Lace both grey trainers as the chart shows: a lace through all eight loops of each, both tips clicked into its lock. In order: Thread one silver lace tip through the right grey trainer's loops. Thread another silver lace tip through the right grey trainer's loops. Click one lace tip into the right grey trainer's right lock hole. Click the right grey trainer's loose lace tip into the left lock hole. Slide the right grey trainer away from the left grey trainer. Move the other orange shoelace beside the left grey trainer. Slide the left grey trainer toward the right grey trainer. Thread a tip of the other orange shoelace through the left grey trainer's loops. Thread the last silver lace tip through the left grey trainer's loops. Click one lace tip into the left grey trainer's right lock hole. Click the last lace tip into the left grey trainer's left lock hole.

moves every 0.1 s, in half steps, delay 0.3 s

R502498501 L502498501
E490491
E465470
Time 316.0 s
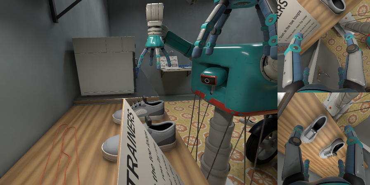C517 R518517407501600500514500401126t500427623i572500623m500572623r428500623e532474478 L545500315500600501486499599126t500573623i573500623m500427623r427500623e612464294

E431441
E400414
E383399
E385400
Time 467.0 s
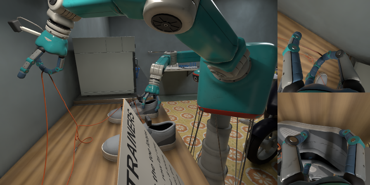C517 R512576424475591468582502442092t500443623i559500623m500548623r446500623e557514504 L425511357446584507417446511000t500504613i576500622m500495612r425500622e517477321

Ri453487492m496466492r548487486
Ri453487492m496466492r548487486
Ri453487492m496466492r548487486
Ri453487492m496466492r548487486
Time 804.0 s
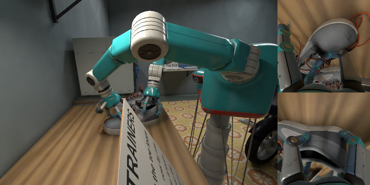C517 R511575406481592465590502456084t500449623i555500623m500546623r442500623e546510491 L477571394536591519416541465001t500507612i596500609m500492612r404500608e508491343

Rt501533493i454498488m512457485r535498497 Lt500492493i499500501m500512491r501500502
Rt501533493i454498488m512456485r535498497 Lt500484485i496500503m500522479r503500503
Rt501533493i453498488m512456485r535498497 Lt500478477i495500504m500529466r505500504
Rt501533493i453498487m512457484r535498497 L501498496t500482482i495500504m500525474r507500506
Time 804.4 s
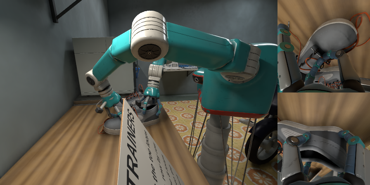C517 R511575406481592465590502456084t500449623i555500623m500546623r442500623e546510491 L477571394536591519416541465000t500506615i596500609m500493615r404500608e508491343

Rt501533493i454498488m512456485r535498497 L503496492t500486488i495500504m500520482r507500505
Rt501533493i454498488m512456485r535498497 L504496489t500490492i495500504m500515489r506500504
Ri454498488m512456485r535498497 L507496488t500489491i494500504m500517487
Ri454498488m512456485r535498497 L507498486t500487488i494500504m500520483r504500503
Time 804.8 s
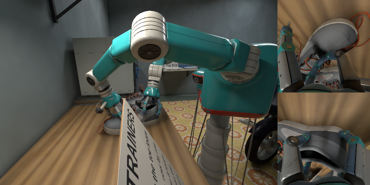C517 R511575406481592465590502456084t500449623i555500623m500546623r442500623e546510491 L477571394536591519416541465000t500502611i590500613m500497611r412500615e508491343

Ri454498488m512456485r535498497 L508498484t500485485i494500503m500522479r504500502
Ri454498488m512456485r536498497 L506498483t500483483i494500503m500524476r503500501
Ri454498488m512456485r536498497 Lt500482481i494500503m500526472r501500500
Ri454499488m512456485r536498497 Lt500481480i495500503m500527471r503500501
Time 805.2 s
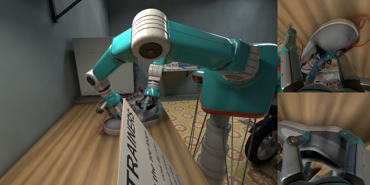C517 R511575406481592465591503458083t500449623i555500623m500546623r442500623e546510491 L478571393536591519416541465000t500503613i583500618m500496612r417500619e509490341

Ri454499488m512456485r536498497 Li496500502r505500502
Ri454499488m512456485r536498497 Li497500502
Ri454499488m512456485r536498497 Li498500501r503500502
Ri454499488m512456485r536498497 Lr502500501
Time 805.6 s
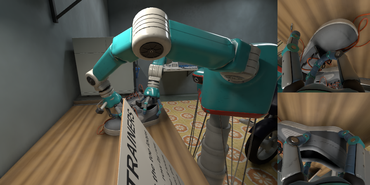C517 R511575406481592465591503459083t500450623i555500623m500546623r442500623e546510491 L478571392536591519416541465000t500503612i578500621m500496612r420500620e509490340

Ri454499488m512456485r536498497
Ri454499488m512456485r536498497
Ri454499488m512456485r536498497
Ri454499488m512456485r536498497 Lt500482481i501500500m500526472r499500500
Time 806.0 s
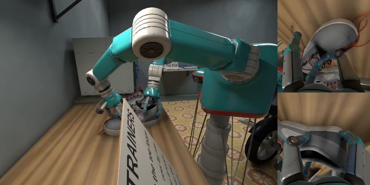C517 R511575406481592465591503459083t500450623i555500623m500546623r442500623e546510491 L478570392536591519416541465000t500503612i575500622m500496612r425500622e509490340

Rt501532493i454499488m512456484r536498497 L503500492t500490488i507500496m500517483r492500496
Rt501532493i454499488m512456484r536498497 L502500494t500503496i516500490m500501494r488500494
Ri454499488m512456485r536498497 Lt500510499i514500491m500492499r485500491
Ri454499488m512456485r536498497 L500496494500500500500t500509500i511500492m500490500r488500492
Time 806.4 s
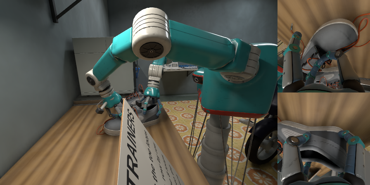C517 R511575406481592465591503459083t500450623i555500623m500546623r442500623e546510491 L478570392536591519416541465000t500503612i577500621m500496612r423500621e509490340

Ri454499488m512456485r536498497 L491484495504496501500i507500495m500490502
Ri454499488m512456485r536498497 L489476496508494503500m500491502r495500496
Rt501533493i452499486m512456484r536498497 L492482497i503500498r496500496
Ri451499486m512456485r536498497 Li502500498m500496500
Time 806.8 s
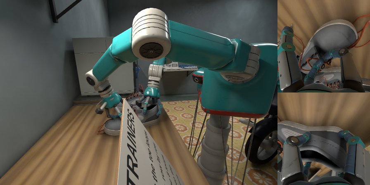C517 R511575406481592465591503458083t500449623i555500623m500546623r442500623e546510491 L477570392536591519416541465008t500512611i591500612m500490610r408500613e509490341

Rt501533493i452499486m512456484r536498497
Rt501533493i453499487m512456484r536498497 Lm500499499r498500498
Rt501533493i453499487m512456484r536498497 L503490499r498500498
Rt501533493i452499486m512456484r536498497 L500490500504498501500m500500498r498500498
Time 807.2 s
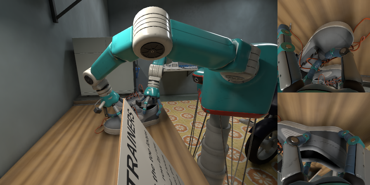C517 R511575406480591464590503457084t500449623i555500623m500546623r442500623e546510492 L476569392534591522416540464016t500513611i595500609m500484612r407500611e509490339

Rt501533493i452499486m512456484r536498497 L495488507513492505500
Rt501533493i451499486m512456484r536498497 L493486512521486507500m500501498r498500498
Rt501533493i450499484m512456484r536498497 L490484516523484508500m500501498r498500498
Rt501532494i448499483m512456484r535498497 L490484516519486507500m500501498r498500498
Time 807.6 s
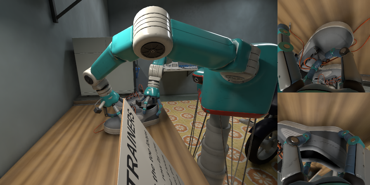C517 R511575406480591464590503456084t500449623i555500623m500546623r442500623e546510492 L475568392532591527416540463015t500513611i596500608m500484612r408500612e510490337

Rt501532494i446499481m512456484r535498497 L494488511511492504500m500501498
Rt501533493i454499488m512456484r535498497 Lm500501500
Rt501533493i454499488m512456484r535498497 Lm500501501r496500497
Rt501533493i454499488m512456484r535498497
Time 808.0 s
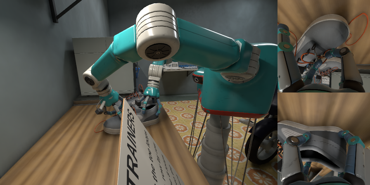C517 R511575407480591464589502455084t500449623i555500623m500546623r442500623e546510492 L473566395525588540418541461014t500513611i596500608m500486610r410500614e511490333

Rt501533493i452499487m512456484r535498497
Rt501533493i452499486m512456484r535499497 Lr497500497
Rt501533493i453499487m512456484r535499497 Lr497500497
Rt501533493i453499487m512456484r535499497 Lr497500497
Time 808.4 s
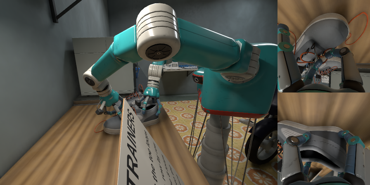C517 R511575406480592465589502455084t500449623i555500623m500546623r442500623e546510491 L473566395525588541418541461013t500513611i596500608m500487611r407500611e512490332

Rt501533493i453499487m512456484r535499497
Rt501533493i453499487m512456484r535499497 L497494497
Rt501533493i453499487m512456484r535499497 L491492495
Rt501533493i453499487m512456484r535499497 L489488496
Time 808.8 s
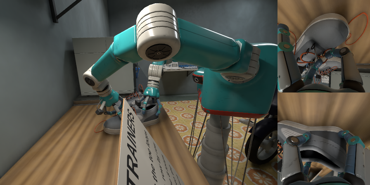C517 R511575406480592465589502455084t500449623i555500623m500546623r442500623e546510491 L473566395525588541418541461013t500513611i596500608m500487611r407500611e512490332

Rt501533493i453499487m512456484r535499497 L489486496
Rt501533493i453499487m512456484r535499497 L493488495
Rt501533493i453499487m512456484r535499497
Rt501533493i453499487m512456484r535499497
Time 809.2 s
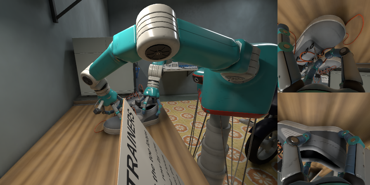C517 R511575406480592465589502455084t500449623i555500623m500546623r442500623e546510491 L471565395525588541418541461013t500513611i596500608m500487611r407500611e511491333

Rt501533493i453499487m512456484r535499497
Rt501533493i453499487m512456484r535499497
Rt501533493i453499487m512456484r535499497
Rt501533493i453499487m512456484r535499497
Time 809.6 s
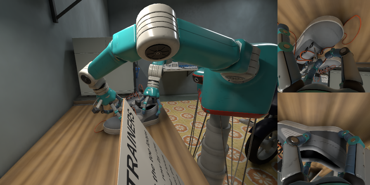C517 R511575406480592465590502455084t500449623i555500623m500546623r442500623e546510491 L470564394525588541418541461013t500513611i596500608m500487611r407500611e511490333

Rt501533493i453499487m512456484r535499497
Rt501533493i453499487m512456484r535499497
Rt501533493i453499487m512456484r535499497 L498490495
Rt501533493i453499487m512456484r535499497 L493480489497500501500
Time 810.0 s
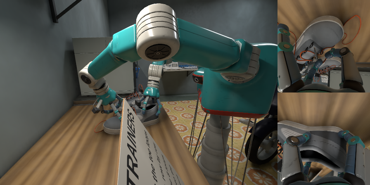C517 R511575406480592465590502455084t500449623i555500623m500546623r442500623e546510491 L470564394525588541418541461013t500513611i596500608m500487611r407500611e511490333

Rt501533493i453499487m512456484r535499497 L483474470491502507500
Rt501533493i453499487m512456484r535499497 L471474451481504512500
Rt501533493i452499486m512456484r535499497 L461490433469508521500
Rt501533493i454499487m512456484r535499497 L457508425461512526500e502476513
